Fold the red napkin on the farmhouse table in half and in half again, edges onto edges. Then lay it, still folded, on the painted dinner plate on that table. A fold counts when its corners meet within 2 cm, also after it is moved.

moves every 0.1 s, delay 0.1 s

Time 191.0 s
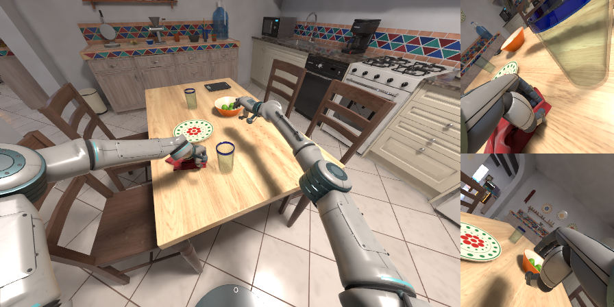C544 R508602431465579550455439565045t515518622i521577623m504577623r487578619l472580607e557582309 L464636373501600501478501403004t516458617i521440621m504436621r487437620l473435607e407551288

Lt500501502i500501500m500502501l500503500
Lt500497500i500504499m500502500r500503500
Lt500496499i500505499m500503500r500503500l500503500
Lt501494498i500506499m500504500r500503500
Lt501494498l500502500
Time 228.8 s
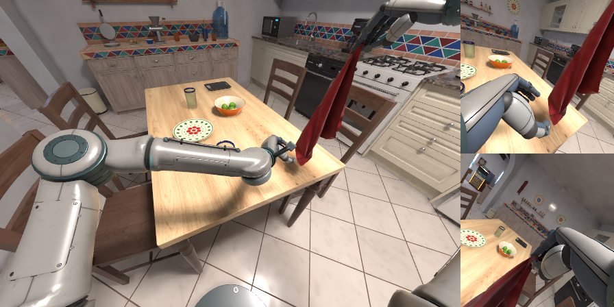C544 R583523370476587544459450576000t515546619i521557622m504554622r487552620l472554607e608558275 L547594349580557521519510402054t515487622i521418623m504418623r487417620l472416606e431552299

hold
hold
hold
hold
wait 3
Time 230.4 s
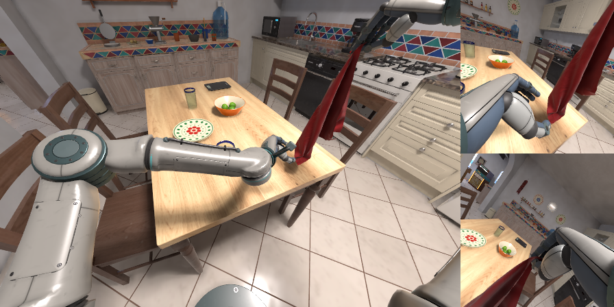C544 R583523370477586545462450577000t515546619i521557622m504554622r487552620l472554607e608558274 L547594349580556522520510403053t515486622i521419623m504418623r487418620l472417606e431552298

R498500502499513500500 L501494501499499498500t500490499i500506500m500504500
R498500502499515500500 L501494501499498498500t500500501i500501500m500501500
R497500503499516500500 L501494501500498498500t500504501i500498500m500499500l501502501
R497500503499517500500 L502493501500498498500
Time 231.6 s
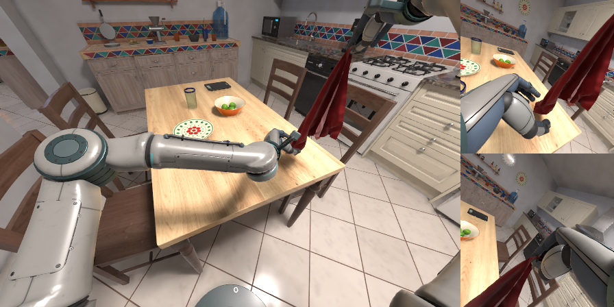C544 R581523374511588546522453585000t515546619i521557622m504555622r487552620l472554607e604550276 L549586350583548527528505404050t515485622i521420623m504420623r487420620l473418606e433552299

R498500504499517500500e486491512 L501493501499498498500
R498500503499517500500 L501493501500498498500
R497501504499517500500 L501494501500499497500
R498500504499517500500 L501494501499499497500
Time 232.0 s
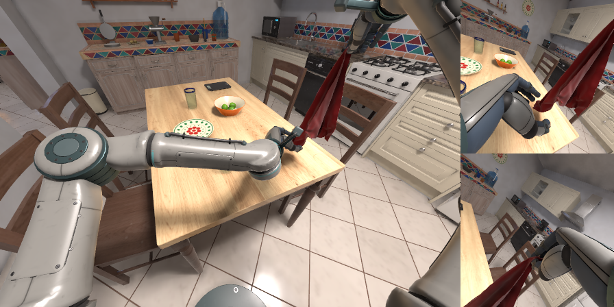C544 R580524375522589541544454577000t515546619i521557622m504555622r487552620l472554607e597546280 L550583351584546529531503405050t515485622i521420623m504420623r487420620l473418606e433551299

R498500504499517500500 L501494502499498498500
R498500504499516500500 L501494501499498498500
R498499503500514500500 L502494500500498498500
R498500502500511500500 L501495500500499498500
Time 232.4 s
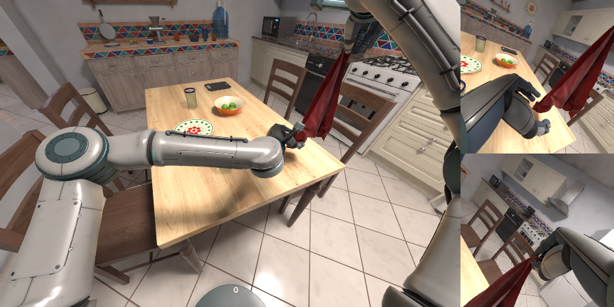C544 R580523377531589533561455565000t515546619i521557622m504555622r487552620l472554607e589541284 L550580351585543530534500406050t515485622i521420623m504420623r487420620l473418606e434550298

R499500502499508500500 L501497500
Re493501505
hold
hold
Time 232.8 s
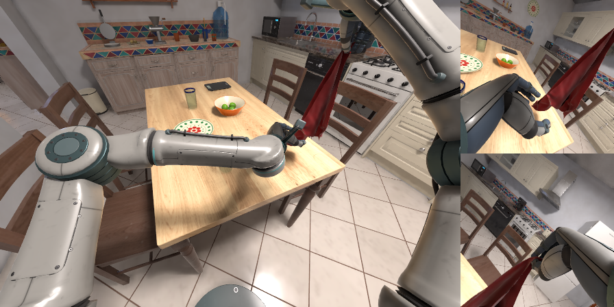C544 R579523377534589530567455559000t515546619i521557622m504555622r487552620l472554607e586540286 L551579352585542531534500406050t515485622i521420623m504420623r487420620l473418606e434550298

L500499500
hold
hold
hold
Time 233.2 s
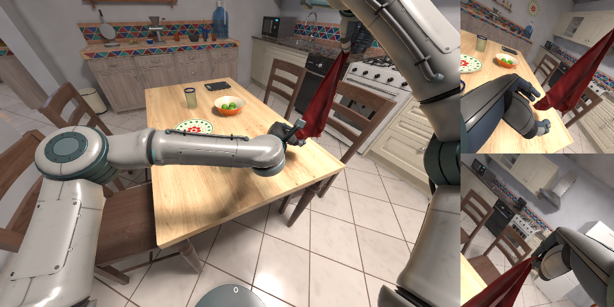C544 R579523377534589530567455559000t515546619i521557622m504555622r487552620l472554607e586540286 L551579352585542531534500406050t515485622i521420623m504420623r487420620l473418606e434550298

L500500500500499500500
hold
hold
hold
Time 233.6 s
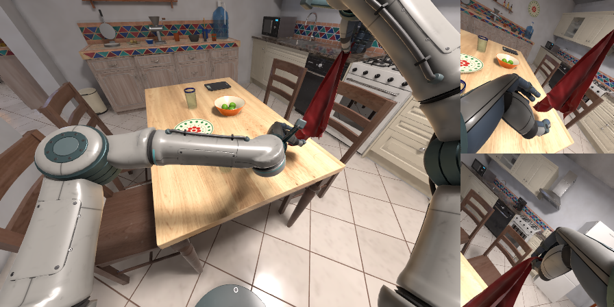C544 R579523377534589530567455559000t515546619i521557622m504555622r487552620l472554607e586540286 L551579352585542532535500406050t515485622i521420623m504420623r487420620l473418606e434550298

hold
hold
hold
hold
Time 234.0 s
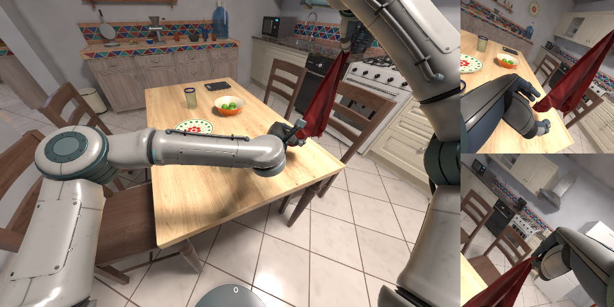C544 R579523377534589530567455559000t515546619i521557622m504555622r487552620l472554607e586540286 L551579352585542532535500406050t515485622i521420623m504420623r487420620l473418606e434550298

hold
hold
hold
hold
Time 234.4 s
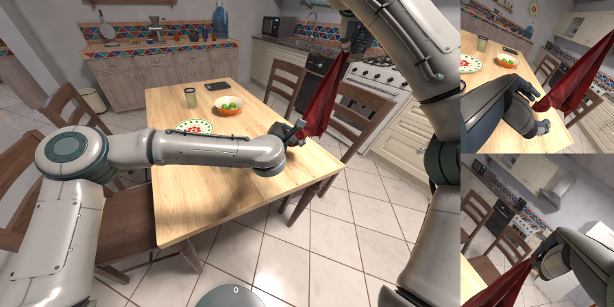C544 R579523377534589530567455559000t515546619i521557622m504555622r487552620l472554607e586540286 L551579352585542532535500406050t515485622i521420623m504420623r487420620l473418606e434550298

hold
hold
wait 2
L500500505500501500500t500497500i500501500m500501500r500502500l500502501
L500500511500503500500t501490499i500505500m500503500
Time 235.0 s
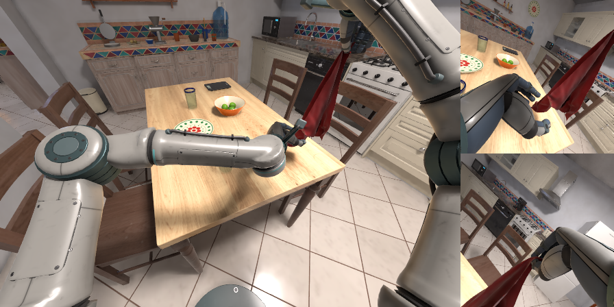C544 R579523377534589530567455559000t515546619i521557622m504555622r487552620l472554607e586540287 L551579352585542531534500406050t515485622i521420623m504420623r487420620l473418606e434550299

L499499518500504500500t500496500i500502500m500501500
L499499522500505500500t500490498i500505500m500503500
L501500523500504500500t499504500i500499500m500501500
L503501521500503500500i500499500
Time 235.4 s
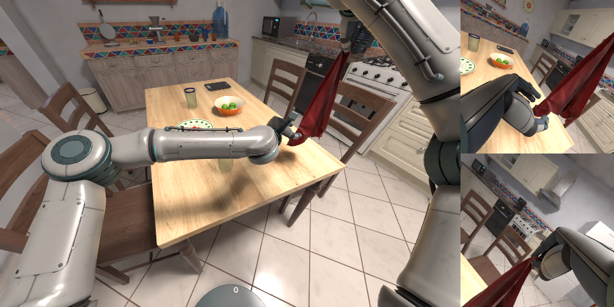C544 R579523377534589530567455559000t515546619i521557622m504555622r487552620l472554607e586540286 L551578361587542525528500404038t515476621i521424623m504423623r487421620l472420607e434554300

L507504517500502500500
L509505513
L508504509
L505502505
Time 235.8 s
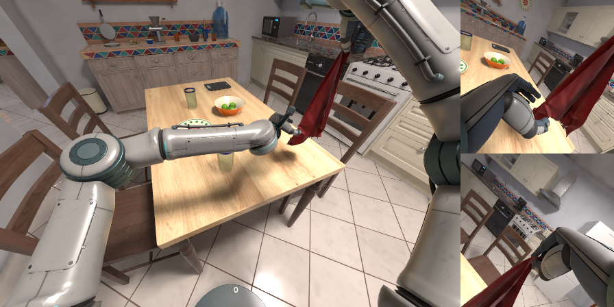C544 R579523377534589530567455559000t515546619i521557622m504555622r487552620l472554607e586540286 L554580367587543524526500403045t515482622i521422623m504423623r487421620l472420607e438556301

L502501503
hold
hold
hold
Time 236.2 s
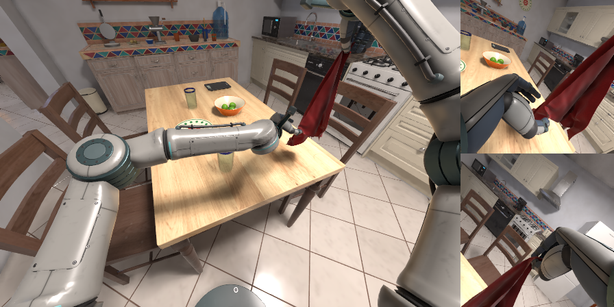C544 R579523377534589530567455559000t515546619i521557622m504555622r487552620l472554607e586540286 L555580368587542524526500404045t515483622i521422623m504423623r487421620l472420607e439557301

hold
hold
hold
hold
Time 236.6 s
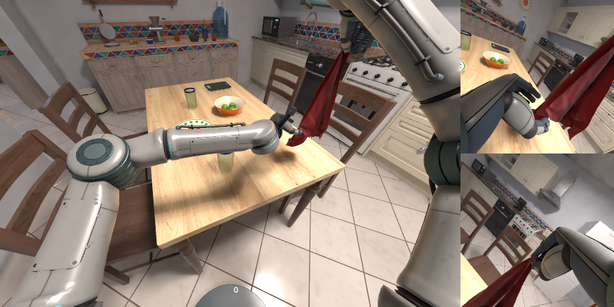C544 R579523377534589530567455559000t515546619i521557622m504555622r487552620l472554607e586540286 L555580368587542524526500404045t515483622i521422623m504423623r487421620l472420607e439557301

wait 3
L504499500t500499500i500501500r500502500l500502500
L509499501t501495500i500503500m500501500r500505500l500504501
L512499502t500496500i500504500m500503500e511505502
L513499503t501496500m500502500r500505500l500505501e512505502
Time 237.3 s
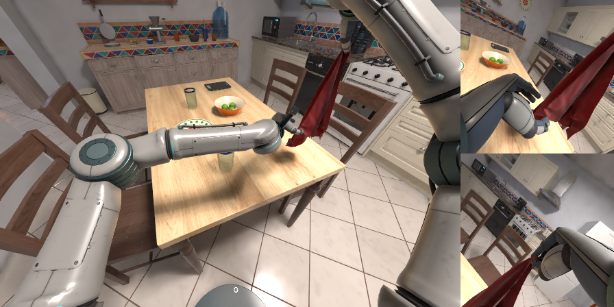C544 R579523377534589530567455559000t515546619i521557622m504555622r487552620l472554607e586540286 L557580368587542524526500404041t515480622i521424623m504423623r487424620l472423607e442557302

L512499503t500497500i500504500m500504500
L511499502m500501500r500505500l500505500
L508499501t500493498i500506499m500502499
L505499501t500497500i500504500m500505500
